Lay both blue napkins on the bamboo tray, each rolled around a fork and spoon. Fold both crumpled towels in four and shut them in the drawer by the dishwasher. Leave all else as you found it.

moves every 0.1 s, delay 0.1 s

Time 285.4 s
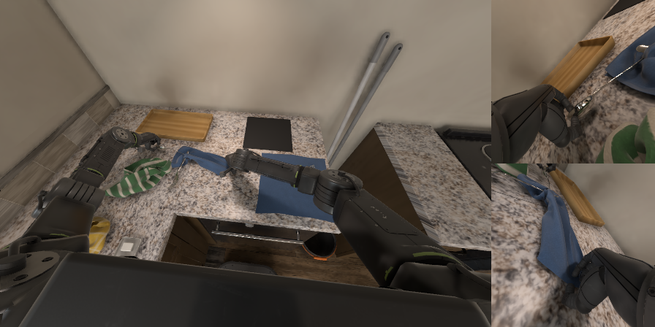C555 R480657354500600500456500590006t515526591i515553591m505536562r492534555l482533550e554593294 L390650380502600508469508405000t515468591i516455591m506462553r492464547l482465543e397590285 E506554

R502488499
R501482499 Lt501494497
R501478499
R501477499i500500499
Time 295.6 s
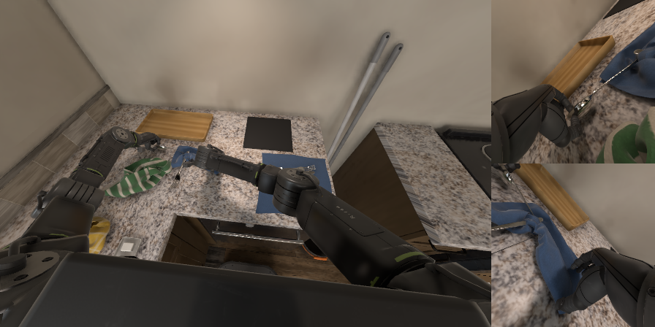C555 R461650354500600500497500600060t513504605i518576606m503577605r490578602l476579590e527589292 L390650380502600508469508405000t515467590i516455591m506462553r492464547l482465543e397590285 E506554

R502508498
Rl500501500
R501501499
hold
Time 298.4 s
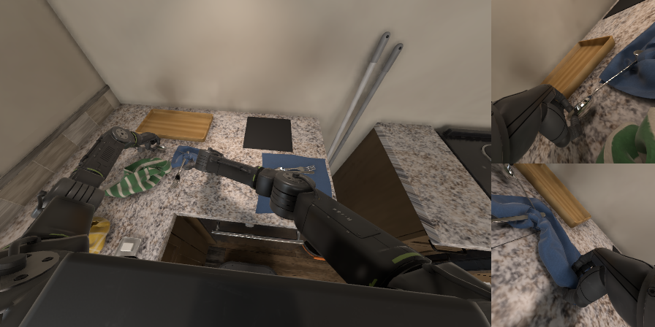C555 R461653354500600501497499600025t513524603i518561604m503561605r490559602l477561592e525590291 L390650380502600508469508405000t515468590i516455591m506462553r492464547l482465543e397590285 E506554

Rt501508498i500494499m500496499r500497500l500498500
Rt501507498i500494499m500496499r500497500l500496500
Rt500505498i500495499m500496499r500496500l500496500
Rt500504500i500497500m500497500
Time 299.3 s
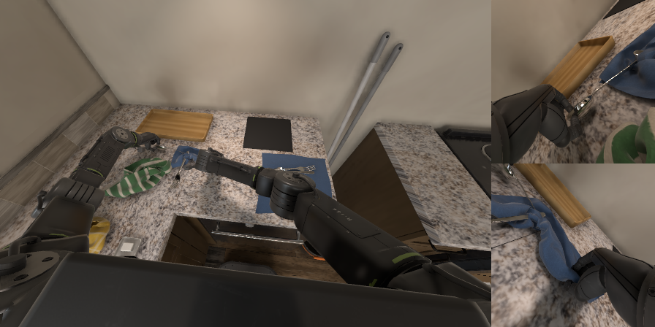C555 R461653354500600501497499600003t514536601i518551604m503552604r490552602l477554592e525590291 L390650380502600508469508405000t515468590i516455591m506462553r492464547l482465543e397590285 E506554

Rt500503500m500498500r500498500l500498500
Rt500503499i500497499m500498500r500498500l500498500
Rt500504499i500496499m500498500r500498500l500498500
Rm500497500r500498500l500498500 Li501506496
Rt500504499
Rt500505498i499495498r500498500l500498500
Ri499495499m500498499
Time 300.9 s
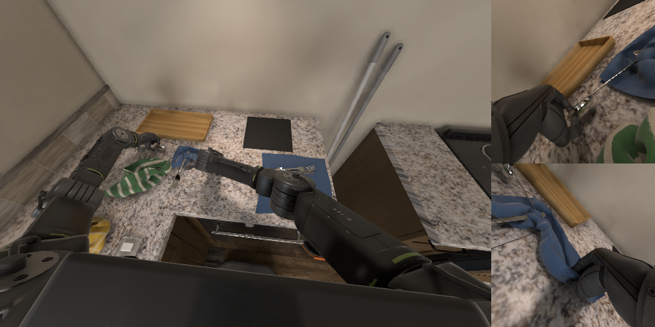C555 R461653354500600501497499600000t513537602i517549605m503547604r490545602l476547592e525590291 L390650380502600508469508405000t515468590i516455591m506462553r492464547l482465543e397590285 E506554

Lt502489494
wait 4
L502498498
hold
hold
L501498498
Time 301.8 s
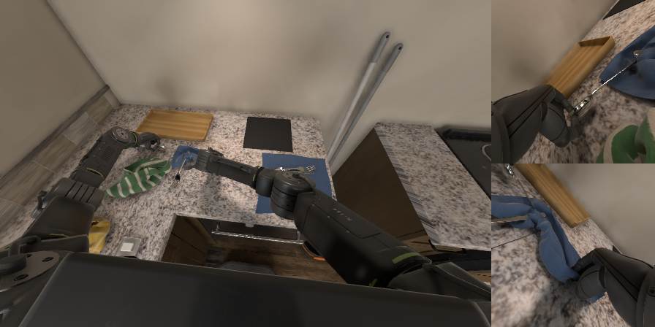C555 R461653354500600501497499600000t513537602i517549605m503547604r490545602l476547592e525590291 L390650380502600508469508405000t515468590i516455591m506462553r492464547l482465543e397590285 E506554

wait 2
R502498498
R504498497
R506498497
R508498496
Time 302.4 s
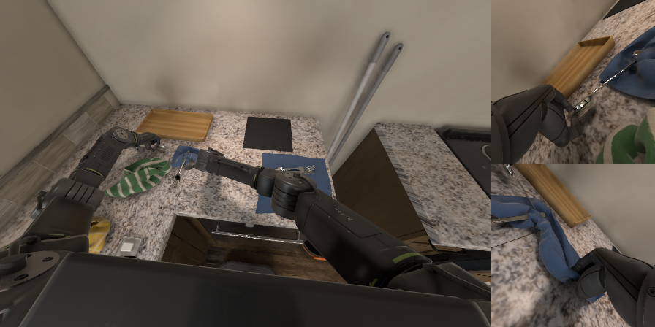C555 R461652354500600501497499600000t513537602i517549605m503547604r490545602l476547592e525590291 L390650380502600508469508405000t515468590i516455591m506462553r492464547l482465543e397590285 E506554

R509498496
R509498496
R508497495
R509497496
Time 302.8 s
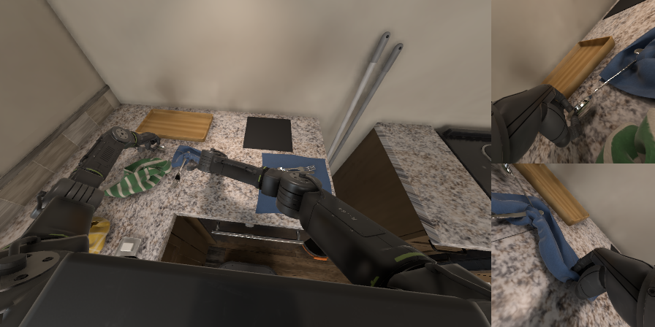C555 R464652353500600501497499600000t514537602i517549605m503547604r490545602l476547592e529591291 L390650380502600508469508405000t515468590i516455591m506462553r492464547l482465543e397590285 E506554

R509497496
R509498496
R509498496
R509498495
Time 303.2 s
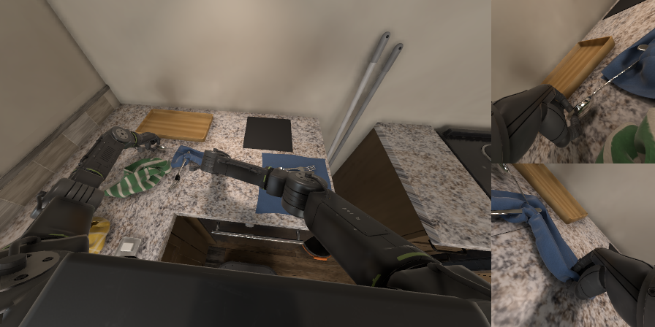C555 R466651352500600501497499600000t514537602i517549605m503547604r490545602l476547592e533592292 L390650380502600508469508405000t515468590i516455591m506462553r492464547l482465543e397590285 E506554

R509498496e509498503 L501498498
R509498496
R509498496t500507498
R508498496
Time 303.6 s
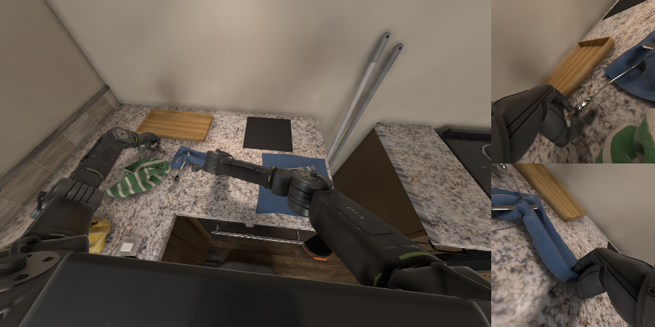C555 R469651351500600501497499600000t514538602i517550605m503547604r490545602l476547592e536592293 L390650380502600508469508405000t515468590i516455591m506462553r492464547l482465543e397590285 E506554

R507498497i500493498r500499500l500499500
R505498497m500498499
Rt500507497
Ri499492497m500497499r500499500
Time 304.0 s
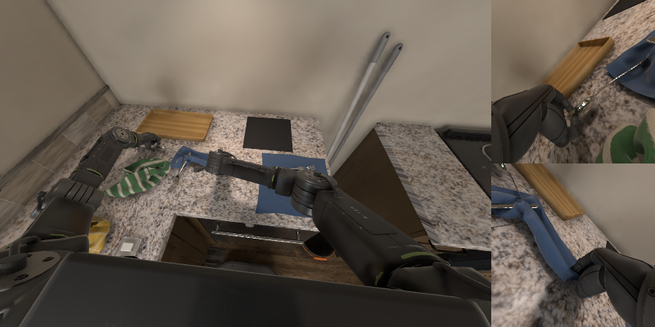C555 R470651351500600501497499600000t514538602i518550605m503547604r490544602l476546592e539593293 L390650380502600508469508405000t515468590i516455591m506462553r492464547l482465543e397590285 E506554

hold
hold
Rl500499500
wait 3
R502499499
hold
hold
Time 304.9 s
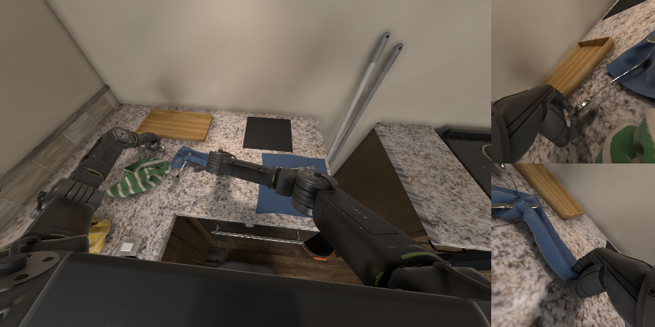C555 R470651351500600501497499600000t514539602i518550605m503546604r490544602l476545592e539593293 L390650380502600508469508405000t515468590i516455591m506462553r492464547l482465543e397590285 E506554

hold
hold
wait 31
Lt501489495i503512491
hold
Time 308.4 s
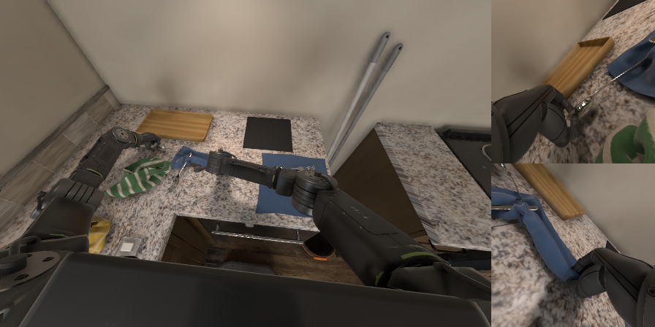C555 R470651351500600501497499600000t514539602i518550605m503546604r490544602l476545592e539593293 L390650380502600508469508405000t515468590i516455591m506462553r492464547l482465543e397590285 E506554

hold
hold
hold
hold
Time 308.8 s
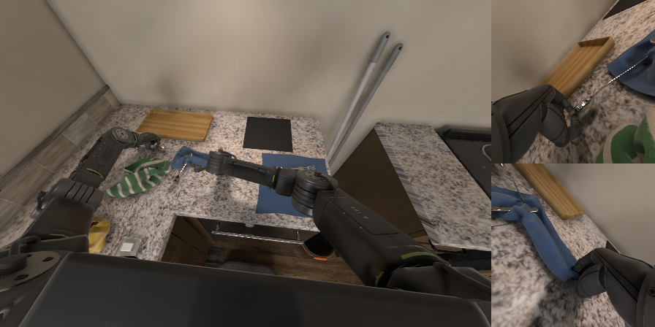C555 R470651351500600501497499600000t514539602i518550605m503546604r490544602l476545592e539593293 L390650380502600508469508405000t515468591i516455591m506462553r492464547l482465543e397590285 E506554

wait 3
R502499498
R504499498
R505499497
R507498497
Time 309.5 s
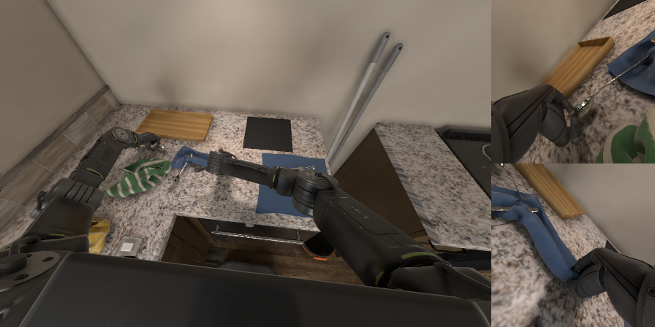C555 R471651351500600501497499600000t514538602i518550605m503546604r490544602l476545592e539593293 L390650380502600508469508405000t515468591i516455591m506462553r492464547l482465543e397590285 E506554

R507498496
R508499497
R507499496
R507499497
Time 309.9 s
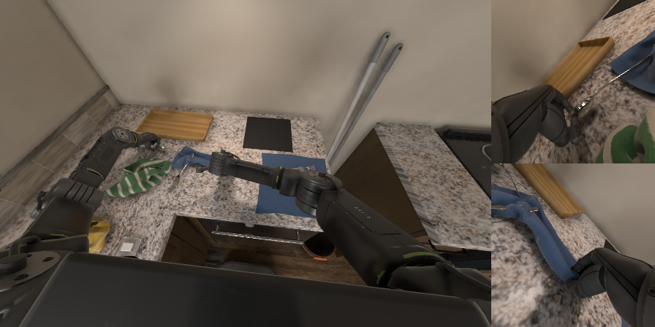C555 R473650350500600501497499600000t514538602i518550605m503546604r490544602l476545592e542593293 L390650380502600508469508405000t515468591i516455591m506462553r492464547l482465543e397590285 E506554

R507498496
R508498496
R509499496
R508499496
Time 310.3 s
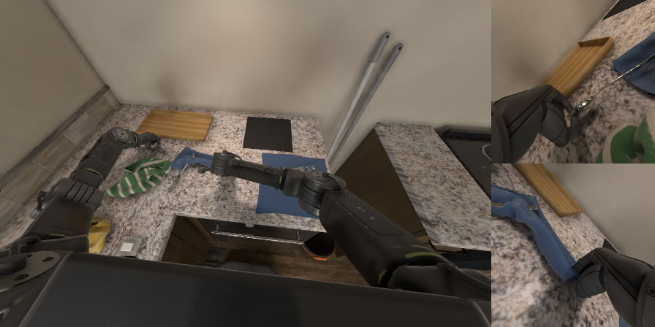C555 R475650349500600501497499600000t514539602i518550605m503546604r490544602l476545592e544594293 L390650380502600508469508405000t514468591i516455591m506462553r492464547l482465543e397590285 E506554

R508499497
R508499497
hold
R505500497
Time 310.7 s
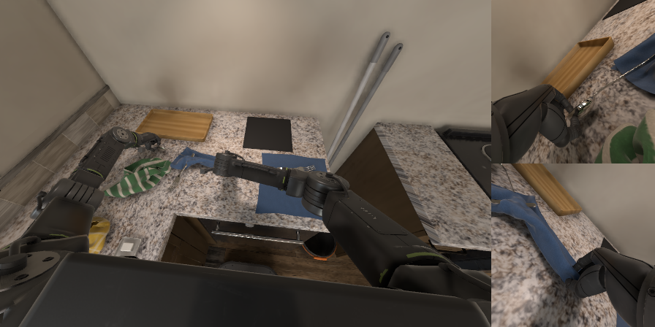C555 R476650349500600501497499600000t515539602i518551605m503546604r490544602l476545592e546594293 L390650380502600508469508405000t514468591i516455591m506462553r492464547l482465543e397590285 E506554

Ri499491497
R504500498 Lt503488493
hold
hold
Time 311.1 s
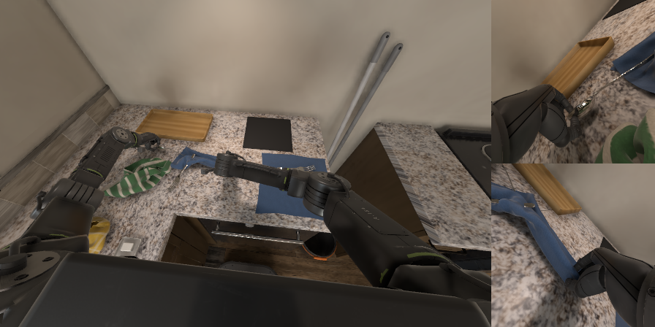C555 R477650348500600501497499600000t515539602i517551605m503545604r490544602l476545592e547594293 L390650380502600508469508405000t514468591i516455591m506462553r492464547l482465543e397590285 E506554

hold
hold
hold
hold
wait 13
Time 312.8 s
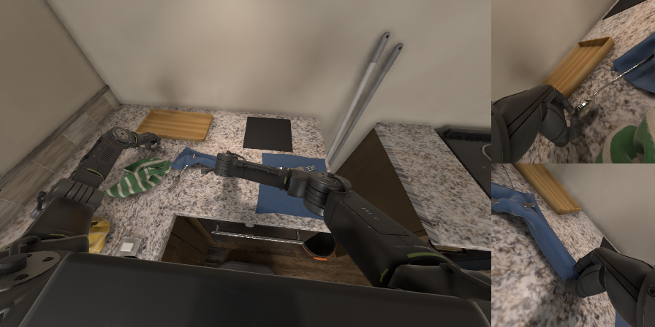C555 R477650348500600501497499600000t515539602i517551605m503545604r490544602l476545592e547594293 L390650380502600508469508405000t514468591i516455591m506462553r492464547l482465543e397590285 E506554

hold
hold
Li503511492
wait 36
Lt503487492i502510493
hold
hold
hold
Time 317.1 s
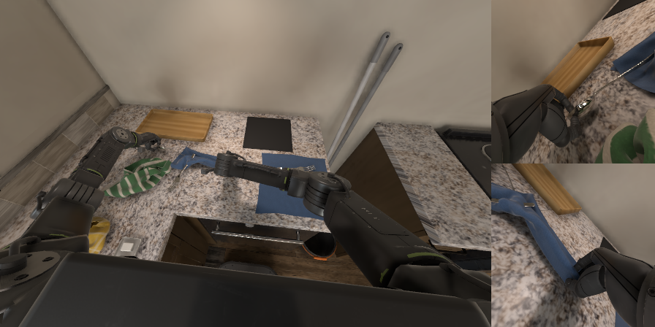C555 R477650348500600501497499600000t515539602i517551605m503545604r490544602l476545592e547594293 L390650380502600508469508405000t515468591i517455591m506462553r492464547l482465543e397590285 E506554

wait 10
R502499498
R504499497
R505499497
R507500497
R508500497
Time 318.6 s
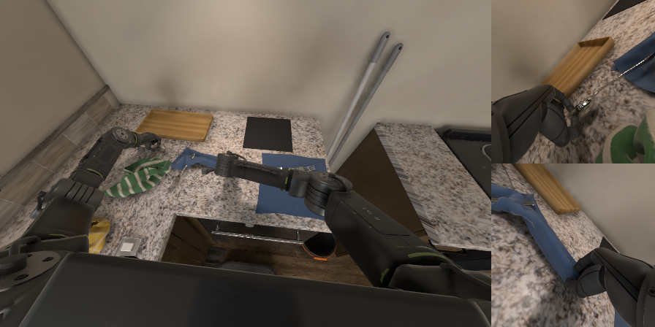C555 R478650348500600501497499600000t515539602i517551605m503545604r490543602l476545592e548594293 L390650380502600508469508405000t515468591i517455591m506462553r492464547l482465543e397590285 E506554

R509500496
R509499496
R509500496
R510500496
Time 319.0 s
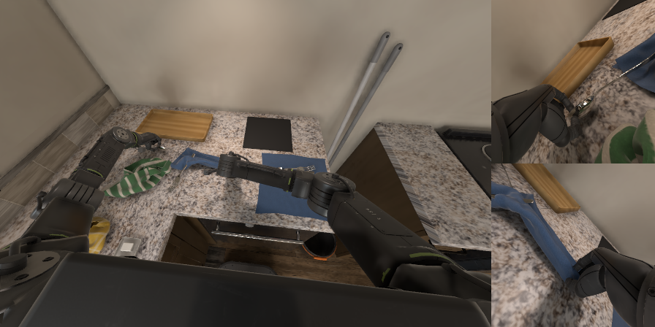C555 R480650347500600501497499600000t515540602i517551605m503545604r490543602l476545592e550595293 L390650380502600508469508405000t515468591i517455591m506462553r492464547l482465543e397590285 E506554

R510500496
R510500496
R509500496
R510500497t498504498
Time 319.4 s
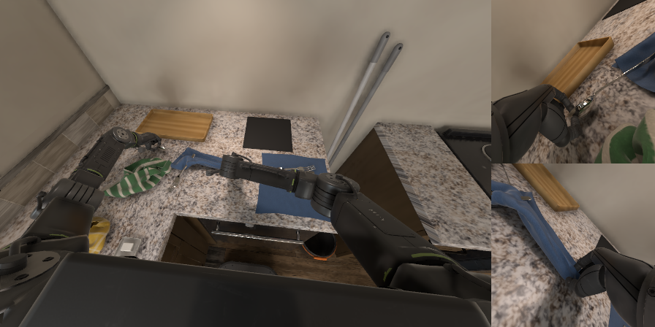C555 R482650347500600501497499600000t516541601i517552605m503545604r490543602l476545592e552595292 L390650380502600508469508405000t515468591i517455591m506462553r492464547l482465543e397590285 E506554

R510500496
R510499496
R510500496
R509500497
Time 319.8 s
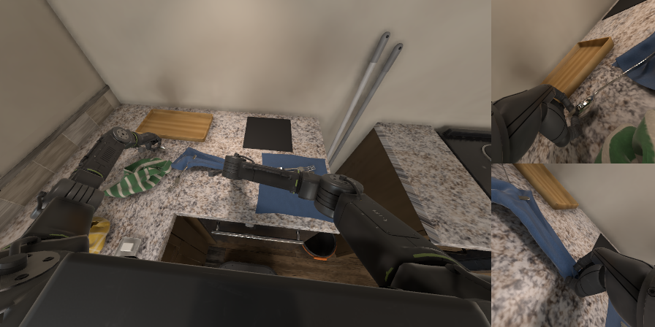C555 R484650346500600501497499600000t517541601i517552605m503544603r490543602l476545592e555595292 L390650380502600508469508405000t515468591i517455591m506462553r492464547l482465543e397590285 E506554

R509500497
Re504497501
R506500498
R504499498
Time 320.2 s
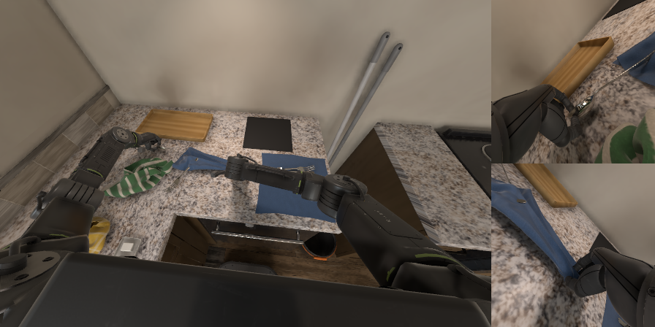C555 R486650345500600501497499600000t518541601i517552605m503544603r490543602l476545592e557596292 L390650380502600508469508405000t515467591i517455591m506462553r492464547l482465543e397590285 E506554

Lt503487492
hold
hold
hold
hold
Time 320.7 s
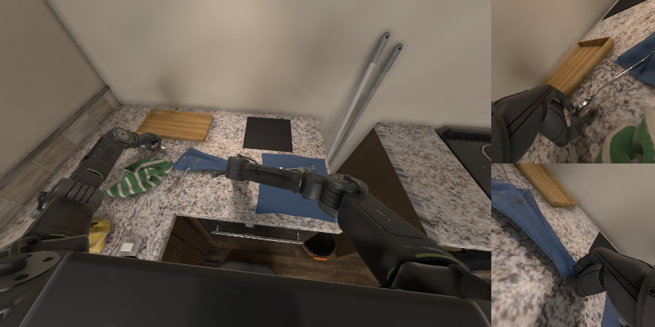C555 R486650345500600501497499600000t518541601i517552605m503544603r490543602l476545592e557595292 L390650380502600508469508405000t515467591i517455591m506462553r492464547l482465543e397590285 E506554

hold
hold
hold
hold
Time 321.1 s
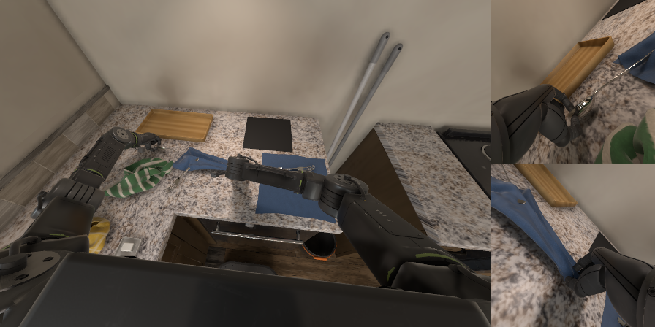C555 R486650345500600501497499600000t517541601i517552605m503544603r490543602l476545592e557595292 L390650380502600508469508405000t515467591i517455591m506462553r492464547l482465543e397590285 E506554

hold
hold
hold
hold
hold
hold
hold
hold
hold
hold
hold
hold
hold
hold
hold
hold
hold
hold
hold
Lt504487492
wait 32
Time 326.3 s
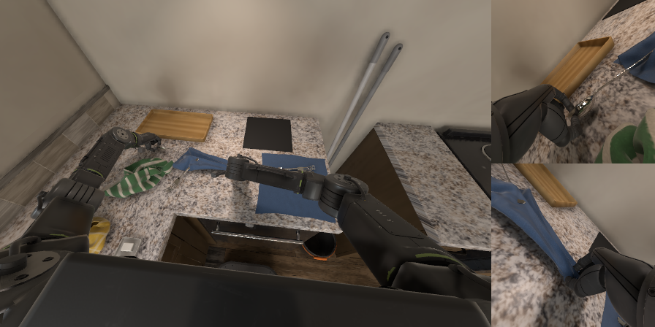C555 R486650345500600501497499600000t517541601i517552605m503544603r490543602l476545592e557595292 L390650380502600508469508405000t515467591i517455591m506462553r492464547l482465543e397590285 E506554

hold
hold
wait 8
Lt505487491i501510494
Rt498511494i500485495m501497499 Lt505482487i502514490
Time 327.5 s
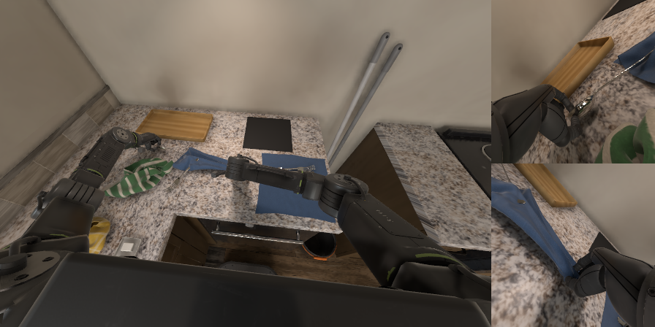C555 R486650345500600501497499600000t517541601i517552605m503544603r490543602l476545592e557595292 L390650380502600508469508405000t515467591i517455591m506462553r492464547l482465543e397590285 E506554

Rt499518489i500481493m501495498 Lt506481486i503515489
hold
Rt499518489i498481492
Rt498518489m500497499r500499500
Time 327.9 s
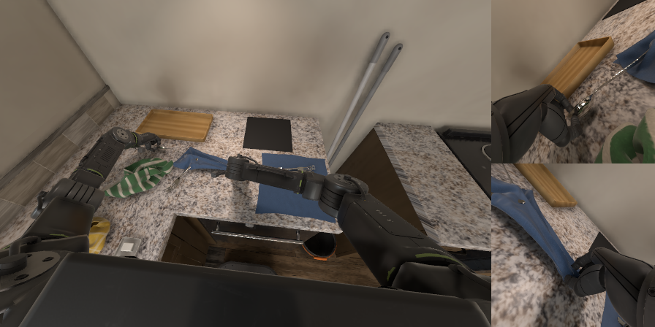C555 R486650345500600501497499600000t520542600i522551606m504541602r490543602l476545592e557595292 L390650380502600508469508405000t515467591i516455591m506462553r492464547l482465543e397590285 E506554

Rl501499500
Rt498518489
Ri496480492r500499500
hold
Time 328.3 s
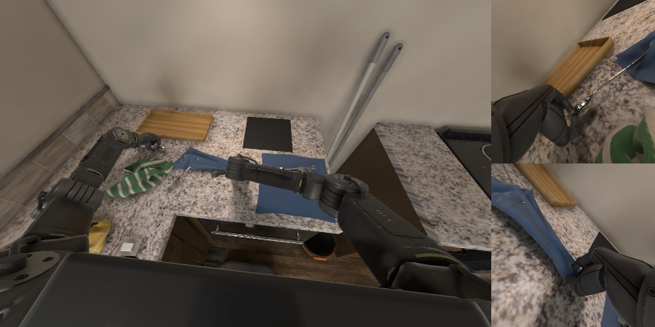C555 R486650345500600501497499600000t519543600i521552606m504539601r490543602l477544592e557595292 L390650380502600508469508405000t515467591i516455591m506462553r492464547l482465543e397590285 E506554

Rt498518489
Rt500515491m500499500r500499500l500499500
Ri492488494
R503499498m500497499
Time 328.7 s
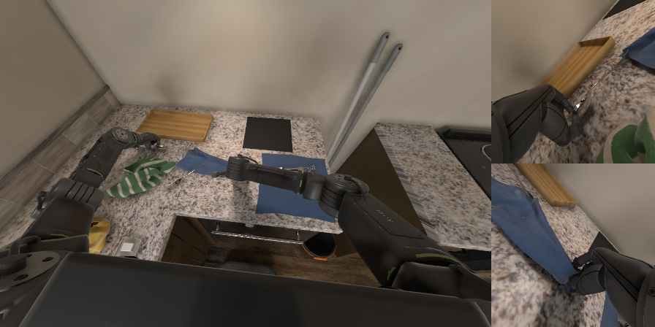C555 R486650345500600501497499600000t515548598i525545604m504540602r490542602l477543592e558595292 L390650380502600508469508405000t517467591i516455591m506462553r492464547l482465543e397590285 E506554

R505499498i493487494r500499500l500499500
R507499497i495485493
R508499497
R506499497 Lt503482487
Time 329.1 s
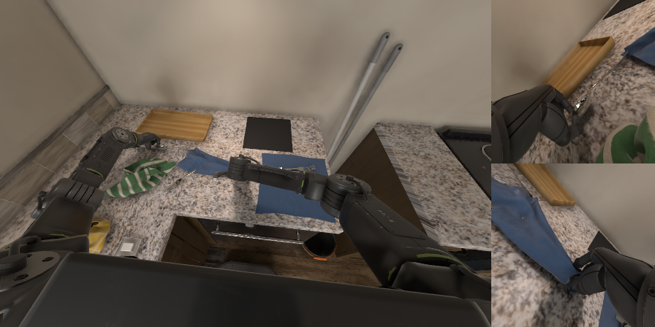C555 R488650345500600501497499600000t513549598i522546605m503540602r490541602l477542592e559595292 L390650380502600508469508405000t517467591i516455591m506462553r492464547l482465543e397590285 E506554

hold
hold
hold
hold
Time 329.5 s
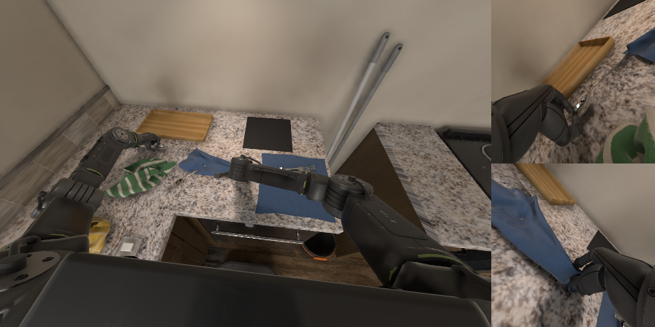C555 R489650344500600501497499600000t513549598i522546605m503540603r490541602l477542592e560595291 L390650380502600508469508405000t517467591i516455591m506462553r492464547l482465543e397590285 E506554

hold
hold
hold
hold
Lt502482487i504516489
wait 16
Lt501482487i504516488
hold
hold
hold
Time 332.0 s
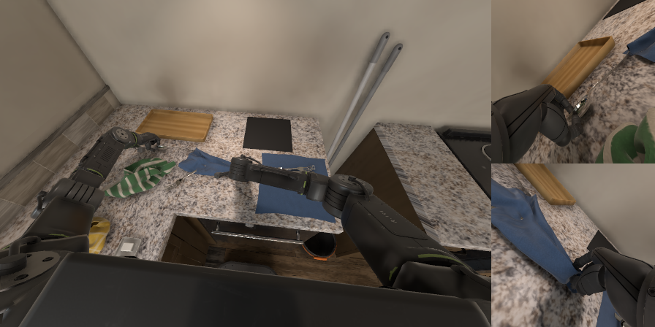C555 R489650344500600501497499600000t513549598i522546605m503540603r490541602l477542592e560595291 L390650380502600508469508405000t517467591i516455592m506462553r492464547l482465543e397590285 E506554

hold
hold
hold
hold
hold
hold
hold
hold
hold
hold
hold
Lt500482487i504516487
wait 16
Lt499482487i504517486
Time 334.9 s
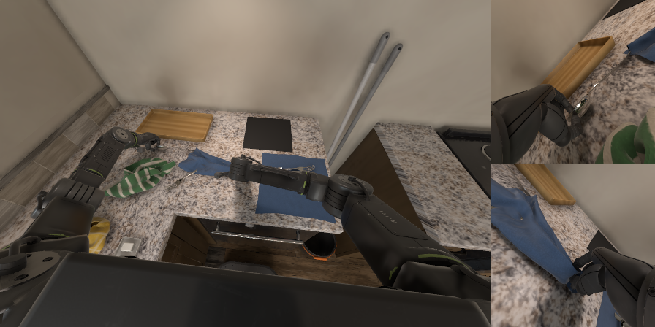C555 R489650344500600501497499600000t513549598i522546605m503540603r490541602l477542592e560595291 L390650380502600508469508405000t517467591i516455592m506462553r492464547l482465543e397590285 E506554

hold
hold
hold
hold
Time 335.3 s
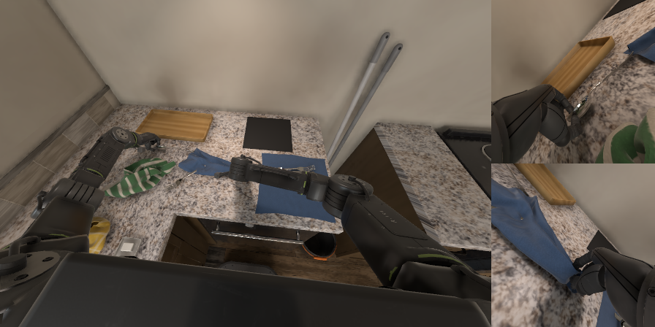C555 R489650344500600501497499600000t513549598i522546605m503540603r490541602l477542592e560595291 L390650380502600508469508405000t516467591i516455592m506462553r492464547l482465543e397590285 E506554

hold
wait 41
Lt499483488
hold
hold
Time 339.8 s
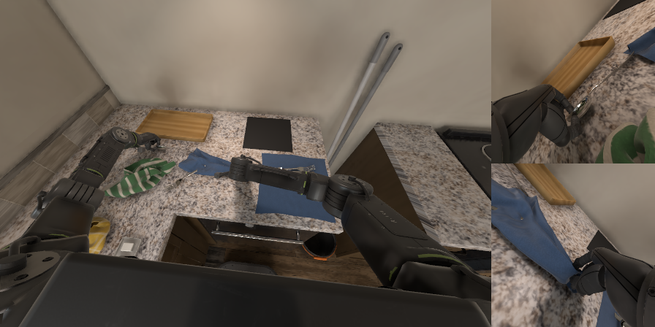C555 R489650344500600501497499600000t513549598i522546605m503540603r490541602l477542592e560595291 L390650380502600508469508405000t515467591i516455592m506462553r492464547l482465543e397590285 E506554

hold
hold
hold
hold
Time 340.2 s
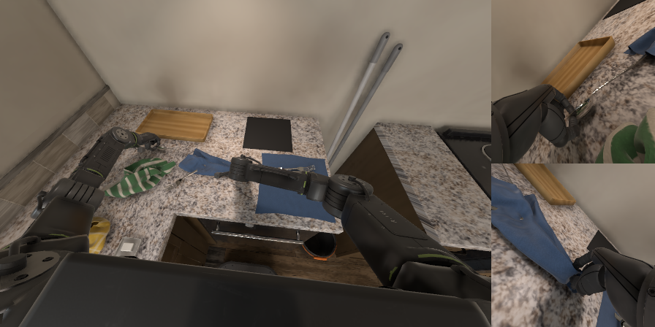C555 R489650344500600501497499600000t513549598i522546605m503540603r490541602l477542592e560595291 L390650380502600508469508405000t512466591i516455592m506462553r492464547l482465543e397590285 E506554

hold
hold
hold
hold
